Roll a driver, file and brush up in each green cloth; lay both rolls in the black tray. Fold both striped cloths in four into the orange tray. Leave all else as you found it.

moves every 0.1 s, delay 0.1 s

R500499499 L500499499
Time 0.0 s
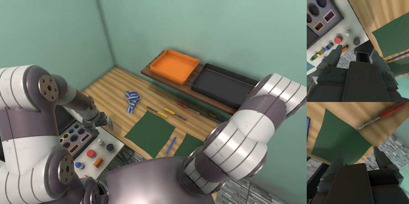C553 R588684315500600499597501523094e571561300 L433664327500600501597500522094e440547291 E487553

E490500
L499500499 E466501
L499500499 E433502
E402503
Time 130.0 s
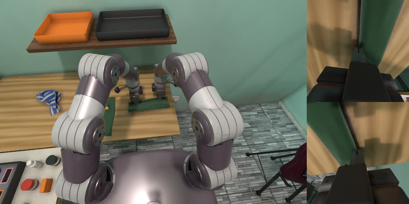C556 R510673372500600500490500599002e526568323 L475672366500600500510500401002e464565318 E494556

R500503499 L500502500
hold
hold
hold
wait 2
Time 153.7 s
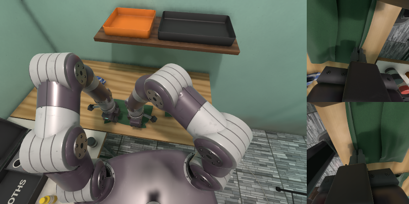C556 R481675327500600500516500599002e510560301 L447675336500600500484500401002e448555306 E494556

L500501500
hold
R501502500500500500497
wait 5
R501497502 L501496502
R502492504 L501492503
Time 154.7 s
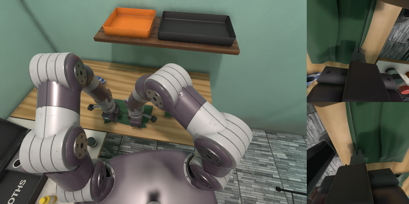C556 R481675327500600500516500599002e510560301 L446675336500600500484500401002e448554306 E494556

R502489504 L501489503
R502487504 L501487504
R502486507 L502486508
R503484512 L502485512
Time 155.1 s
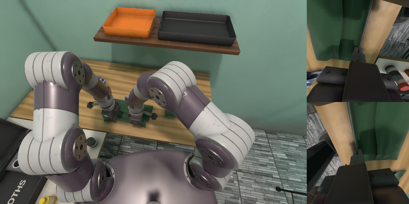C556 R482670330500600500516500599002e512557300 L447670338500600500484500401002e449552303 E494556

R503483515 L502485514
R503484515 L503486515
R504488518 L504489517
R505493522 L504493521
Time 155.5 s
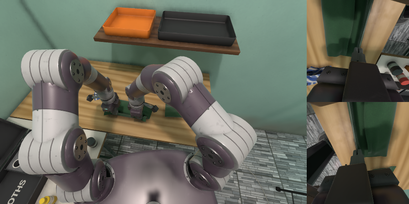C556 R483664336500600500516500599002e515555302 L448664345500600500484500401002e450551304 E494556

R505495524 L504496522
R504495523 L504496522
R504498519 L504499519
R504503516 L503502516
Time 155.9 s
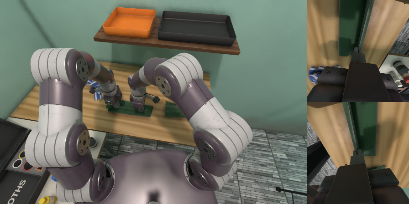C556 R484662347500600499516501599002e515557307 L449662354500600499484500401002e450554308 E494556

R504505516 L503504515
R503505516 L503505515
R503504515 L503505515
R503504514 L503504515
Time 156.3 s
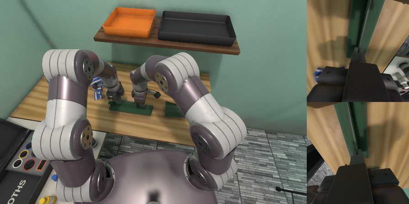C556 R486664354500600499516501599002e515561312 L451664361500600499484499401002e451558313 E494556

R503503512 L502503512
R503502510 L502502510
R502501509 L502501509
R502502508 L502501509
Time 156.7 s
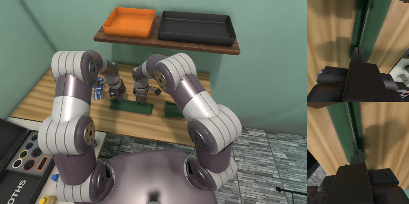C556 R487665359500600499516501599002e515563315 L452666367500600500484500401002e452561316 E494556

R502501508 L501502509
R502501509 L501502509
R502501509 L502501509
R502502507 L502501508
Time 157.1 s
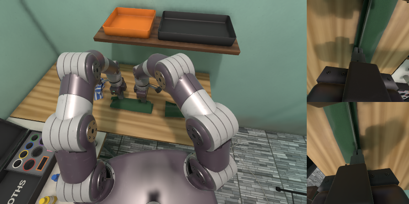C556 R487666364500600500516501599002e515566317 L452667371500600500484500401002e452564319 E494556

R502501504
hold
L500499499
hold
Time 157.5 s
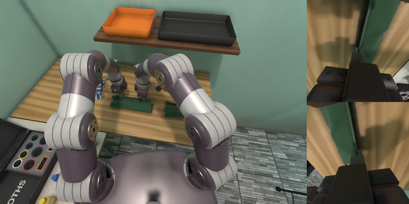C556 R488667365500600500516500599002e515566318 L453667373500600500484500401002e452565320 E494556

L500499500
R501500502 L501500504
R502500505 L502500507
R502500507 L501500508
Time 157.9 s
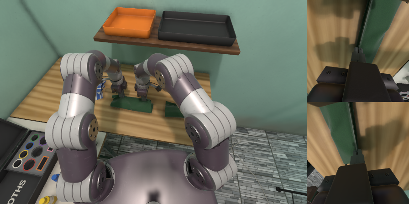C556 R488667366500600500516500599002e515567319 L453668374500600500484500401002e452567321 E494556

R502500507 L501499509
R502500506 L501499509
R502500506 L501500508
R502503504 L501503505
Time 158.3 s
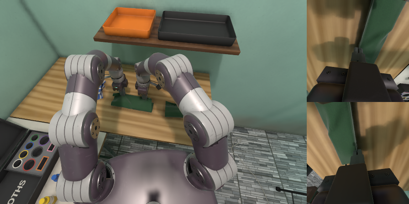C556 R488668370500600500516500599002e515569321 L453668378501600499484499401002e452569323 E494556

R502506502 L501505503
R501507501 L500506502
R501506501 L500505501
R501506500 L500505500
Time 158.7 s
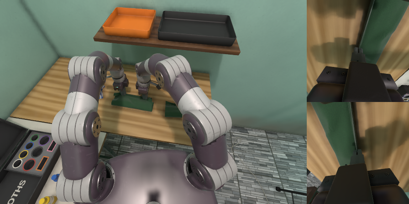C556 R488670371500600500516500599002e515571322 L454670380501600500484500401002e452572324 E494556

R501506499 L500505500
R501506499 L500504499
R501505499 L500503499
hold
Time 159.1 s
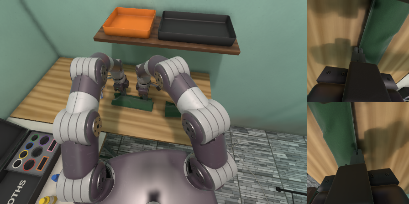C556 R488673371500600500516500599002e515573323 L454673380501600500484500401002e453573325 E494556

L500500499
hold
hold
R501501499 L500500500
R501503500500499500516 L500501501500500500516
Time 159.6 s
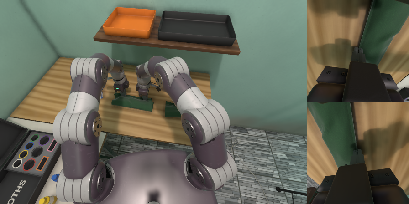C556 R488674371500600500516500599002e515573323 L454673380501600500484500401002e453573325 E494556

R502502503 L500501504
R502500506500500499510 L501500506500500500510
R501499505 L502499504
R500499503 L501499502
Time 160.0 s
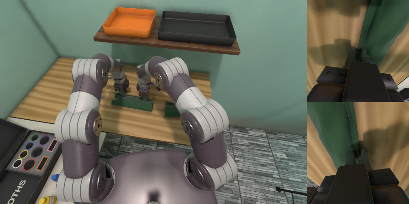C556 R489675373501600499516500599020e515574325 L454674382501600499484499401021e453575326 E494556

R501499501 L501499501
R501499501 L501499501
R501499503 L501500503
R501500504 L501500504
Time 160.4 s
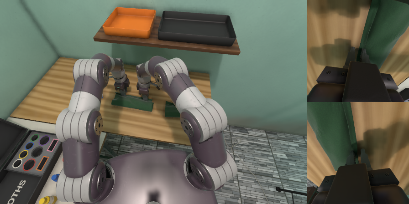C556 R489675374501600500516500599020e515575325 L454674383501600499484500401021e453576327 E494556

R501500505 L501500505
R501500505 L501500505
R501501504 L501501504
R501502503 L501502503
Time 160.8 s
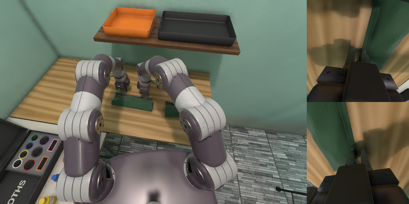C556 R490675377501600499516500599020e515577327 L454674386501600499484500401021e453578328 E494556

R501501503 L501502503
R501501505 L501500505
R502501506 L501500506
R502500505 L501499505
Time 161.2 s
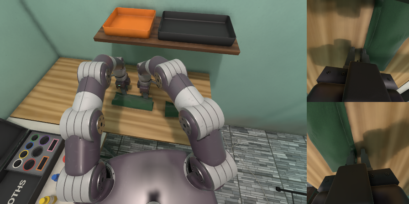C556 R490675379501600499516501599020e515578328 L455675388501600499484499401021e453581330 E494556

R501494501 L501494502
R500488497501500500506 L500488497501500500506
R499483489 L499482489
R498481483500500500504 L498480482500500500503
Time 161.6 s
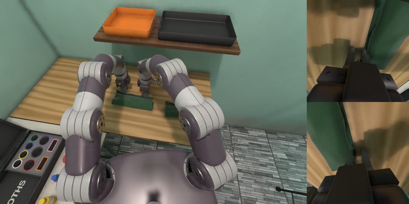C556 R490672378500600500516500599026e515574325 L455671387501600500484500401027e453576327 E494556

R497480481 L497480480
R497482482 L497482482
R499489489 L499489489
R500496496 L500496496
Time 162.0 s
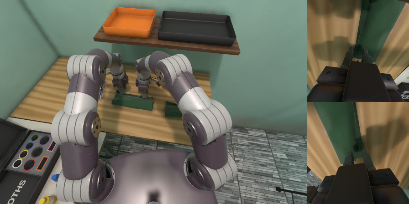C556 R489664372500600500516500599030e516567321 L453663381501600500484500401030e452568322 E494556

hold
hold
R515494491500500500510 L503496492500500500515
R530489484500500500520 L505492484500500500530
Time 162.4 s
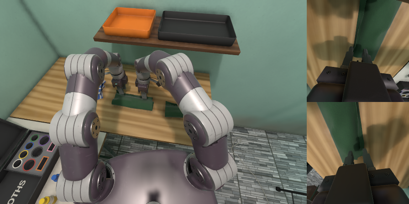C556 R489664371501600500515500599030e517565319 L454663380501600499484500401030e453567321 E494556

R535487481 L506491480
R536488481500500500508 L506493482500500501506
R539494482 L508498487
R544499482500500500509 L510501492500500500505
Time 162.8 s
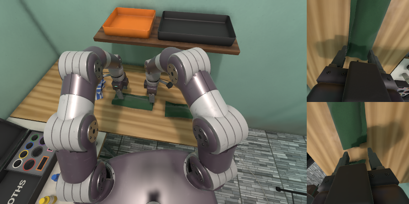C556 R505659363500600500515500599058e527556313 L456661373500600500484500401066e454561317 E494556

R547501482 L511503493
R547501481499500499508 L511504493500499500505
R547501481 L511504493
R546501481500500499509 L511504493500500500505
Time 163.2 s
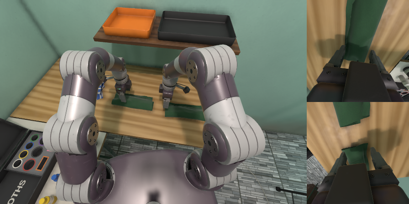C556 R524660356499600500516500599075e537552308 L461662370500600500484500401076e457561316 E494556

R546501481 L511503493
R545502482 L511503493500500500505
R539511484 L511504492
R530518488500501499500e513510502 L509504493e503500500
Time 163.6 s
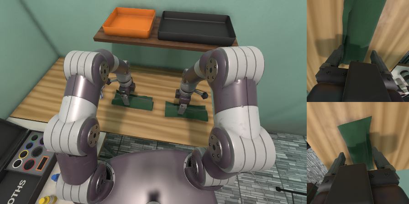C556 R544661348499600500516500599084e546550304 L466664367500600500485500401086e459561316 E494556

R517513493 L506502496
R506504497
hold
hold
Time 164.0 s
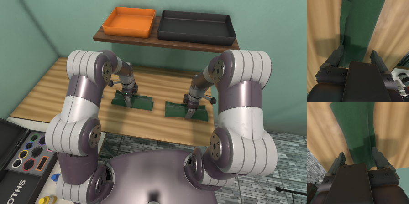C556 R550666346499600500516500599084e548552304 L468665366500600500484500401086e460560315 E494556

hold
hold
R500504500 L499503499
R500508500 L499508499
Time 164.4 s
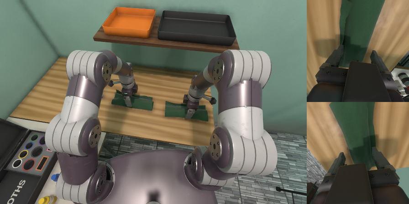C556 R550666346500600500516500599084e548552305 L468665366500600500484500401086e460561316 E494556

R500509500 L499510500
R500509500 L500509500501500500500
R500509500 L500509499
R500509500 L500509498
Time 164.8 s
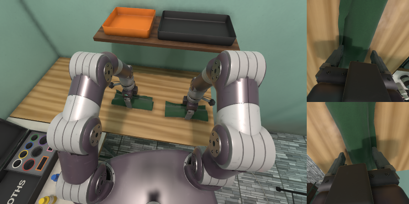C556 R550670346500600500516500599084e548555308 L468670366500600500484500401086e460563317 E494556

R500509500 L499509499
R500508500500500500494 L499508499500500500494
R500504499 L499505498
R500501498500500500494 L500501498500500500494
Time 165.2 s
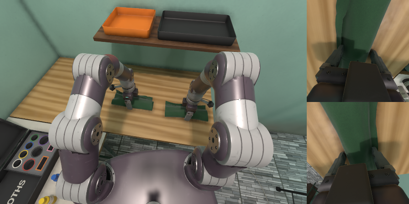C556 R550674346500600500516500599078e548557310 L468674366500600500484500401080e461565319 E494556

L500499498
R499499498500500500494 L499499498500500500494
L499499498
R500499498500500500494 L499499498500500500494
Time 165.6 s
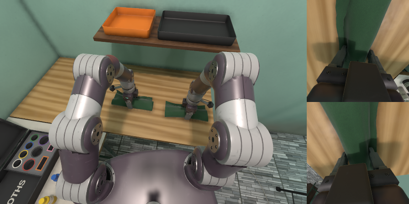C556 R550675346499600500516500599066e548557310 L468674365500600500484500401068e460565319 E494556

R500499498 L500499498
R499499498500500500494 L500499498500500500494
hold
R500499499501500500494 L499500499500500500494
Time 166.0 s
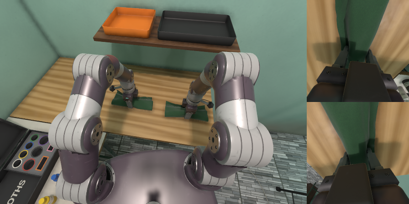C556 R550675346499600500516501599054e548557310 L468674365500600500484500401056e461565318 E494556

hold
R500499499500500500494 L500499499501500500494
hold
R500499499500500500496 L500499499500500500495
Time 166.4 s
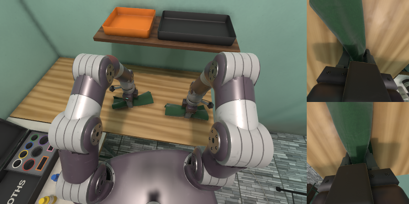C556 R550675346499600500516500599043e548557310 L468674365500600500484500401044e461565318 E494556

hold
hold
R499500500500500500494 L499499499500500500494
hold
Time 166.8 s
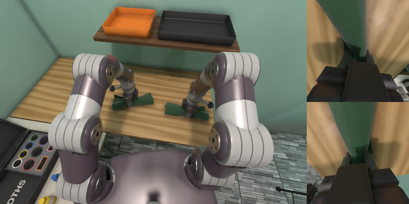C556 R550675346499600500516500599033e548557310 L468674365500600500484500401033e461565318 E494556

R500499499500500500496 L500499499500500500496
hold
hold
R500499499500500500494 L500500499500500500494
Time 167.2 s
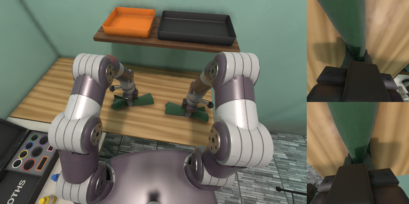C556 R550675346499600500516500599030e548557310 L468674365500600500485500401029e461565318 E494556

hold
R499500499500500500494 L499499500500500500494
hold
R500500499500500500494 L500500499500500500494
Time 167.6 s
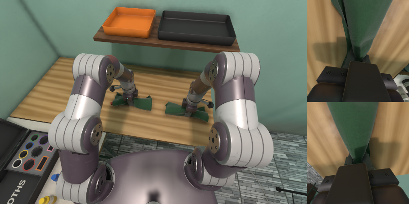C556 R550674346499600500517500599026e548557310 L467674365499600500485500401021e461565318 E494556

L500500499
hold
R499501499
L500500499500500500494
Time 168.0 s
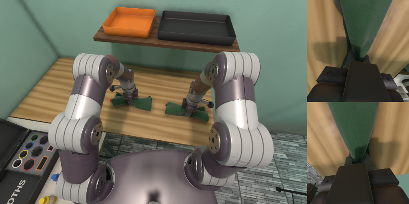C556 R550674346500600500517500599025e548557310 L468674365499600500485500401020e461565318 E494556

hold
hold
hold
hold
R500498499 L500497500
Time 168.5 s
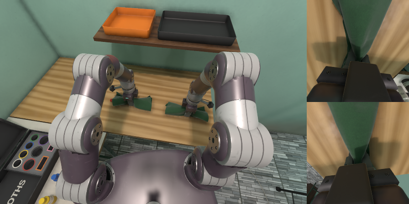C556 R550674346500600500517500599025e548557310 L468674365499600500485500401019e461565318 E494556

R500495499 L500494500
R500493499500499500504 L500493499
R500492499 L500491499501500500504
R499489499 L499489499
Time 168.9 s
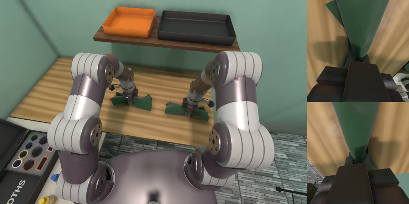C556 R550672346499600500516500599024e548555308 L468671365499600500485500401015e460563317 E494556

R499487499 L499487498500500500504
R500486499 L499486498
R500485499 L500485498
R500485499 L500486498
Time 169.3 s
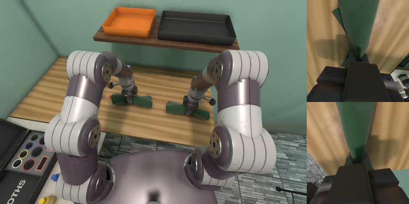C556 R550666346500600500516500599024e548552305 L467665364499600500485500401015e460560314 E494556

R499486499 L500486498
R499486499 L499486499
R500487499 L499487498
R500492499 L500491498
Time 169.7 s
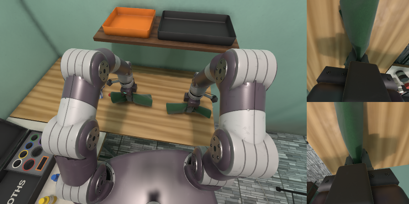C556 R550660346500600500516500599024e547549301 L467660364499600500485500401015e460557312 E494556

L500496499
hold
hold
hold
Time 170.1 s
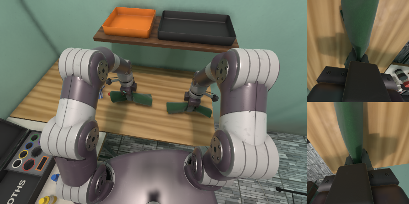C556 R550660346500600500516500599024e547549301 L467659364499600500485500401015e460556312 E494556

hold
hold
hold
R500505499 L500505499
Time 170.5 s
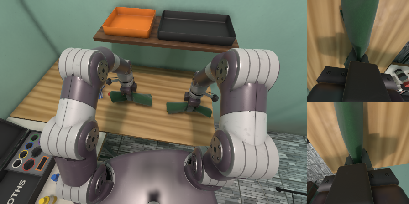C556 R550660346500600500516500599024e547549301 L467659364499600500485500401015e460556312 E494556

R500511499 L500511499
R499513499 L500513500
R499512499 L500512499
R500512499 L500512498
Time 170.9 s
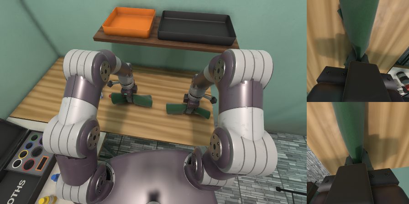C556 R550666345499600499516501599024e548552305 L468665364499600500485500401015e460559314 E494556

R500512499 L500512499
R500510499 L499510499
R500507499 L499507499
R499505499 L500505499
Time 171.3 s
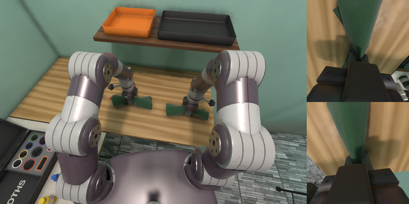C556 R550671345499600500516501599024e548554308 L467670363499600500485500401015e460562316 E494556

R499504499 L500504499
R500505499 L500504499
R500505499 L499505499
hold
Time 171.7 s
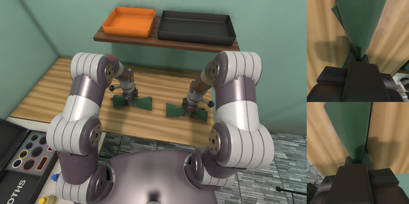C556 R550673345500600500516500599024e548556309 L468672364499600500485500401015e461564317 E494556

hold
hold
L500502499500500500510
L500502499500500500503
R500500500500500500516 L500502499500500500518
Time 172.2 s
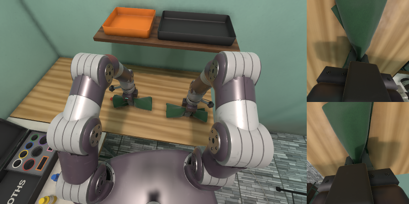C556 R550673346500600500516500599024e548556310 L468673364499600501485500401025e461564318 E494556

L500499499
hold
hold
hold
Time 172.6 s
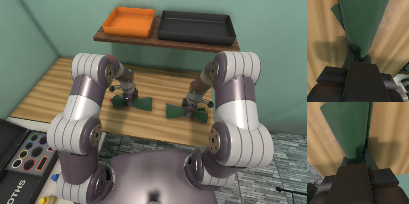C556 R550674346500600500516500599040e548556310 L468673364499600501485500401026e461564317 E494556

hold
hold
hold
hold
